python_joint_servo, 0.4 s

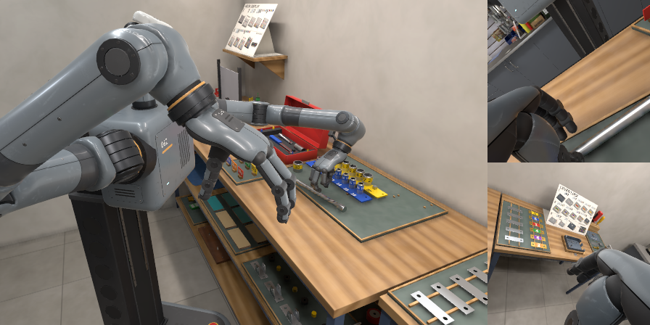R joints 120 124 -87 105 -76 85 -172, 422 -398 1198, 0 0 -100, 100 0 0, 96, tips 17 -13 122, 29 106 123, 6 107 125, -18 107 121. L joints 49 61 -40 84 112 -105 -100, 524 289 857, 0 -1 -100, 69 72 -1, 25, tips 17 -26 124, 25 -68 124, 6 -68 125, -13 -40 67. Torso joints 578. Base. Camera 530 -813 1453, -23 88 -42, 97 24 -2
right.servo_j([2.101, 2.160, -1.522, 1.839, -1.320, 1.491, -2.997])
right.gripper.move(0.096)
right.move_thumb(0.017, -0.013, 0.122)
right.move_index(0.029, 0.106, 0.123)
right.move_middle(0.006, 0.107, 0.125)
right.move_ring(-0.018, 0.107, 0.121)
left.servo_j([0.847, 1.065, -0.694, 1.473, 1.949, -1.838, -1.752])
left.gripper.move(0.025)
left.move_thumb(0.017, -0.026, 0.124)
left.move_index(0.025, -0.068, 0.124)
left.move_middle(0.006, -0.068, 0.125)
left.move_ring(-0.013, -0.040, 0.067)
torso.move(0.578)
base.move(0.000, 0.000, 0.000)

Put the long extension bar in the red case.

right.servo_j([2.100, 2.159, -1.523, 1.839, -1.320, 1.489, -2.997])
left.servo_j([0.816, 1.036, -0.731, 1.436, 1.907, -1.789, -1.809])
left.gripper.move(0.026)
left.move_thumb(0.017, -0.026, 0.123)
left.move_index(0.026, -0.068, 0.124)
left.move_middle(0.006, -0.067, 0.124)
left.move_ring(-0.013, -0.040, 0.066)
